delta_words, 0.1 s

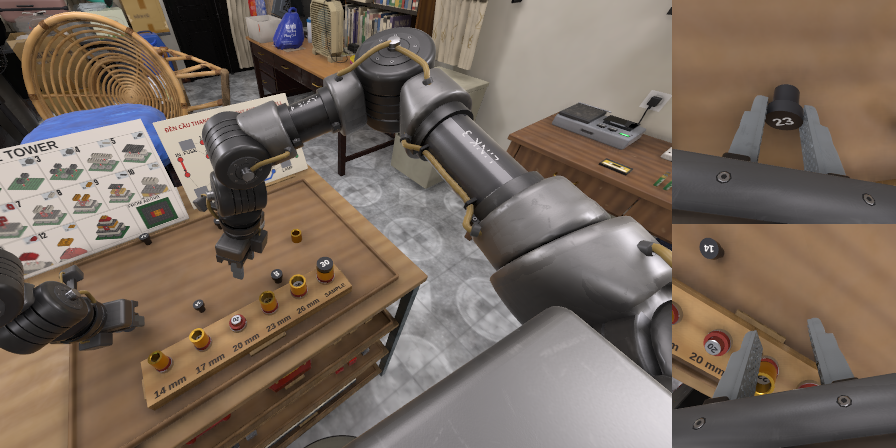R -197 474 353, -20 98 4, 20 0 98, 42. L -431 550 254, -11 92 37, 96 0 29, 30. Base. Camera 596, 0 71 71, 100 0 0

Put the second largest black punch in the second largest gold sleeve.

R right 0 L right 4 up 3 near 2 tipnear 8 ccw 7 tipright 3 close 30 B500500500
